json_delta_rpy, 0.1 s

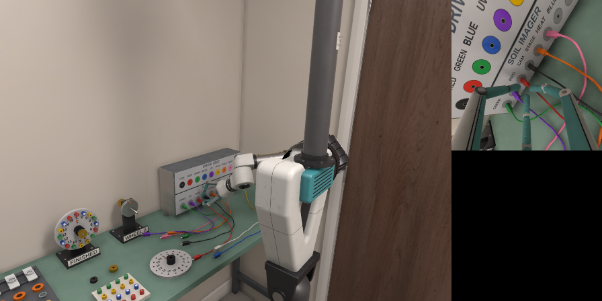R 618 -325 68, 78 -4 -62, -62 4 -79, 19, tips 0 -22 199, 12 7 199, -11 6 200. Base. Camera -272 614 716, 61 -74 -29, -77 -64 2

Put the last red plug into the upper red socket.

{"arm": {"position": {"x": -15.4, "y": 10.8, "z": 9.2}, "rotation": {"roll": -0.1, "pitch": 0.3, "yaw": 4.3}}}
